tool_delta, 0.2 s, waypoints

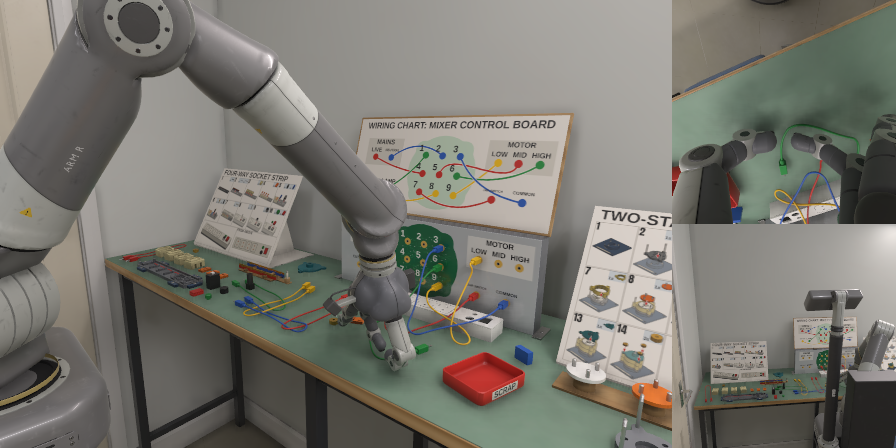R 87 399 721, 11 98 19, -39 -13 91, 16, tips 0 -21 158, 30 121 161, 0 19 160, -30 125 157. Base. Camera 416, 0 22 98, 100 1 0

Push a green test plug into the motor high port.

R498500494496501483499t500500500i500504496m500500500r500500500 B500500500
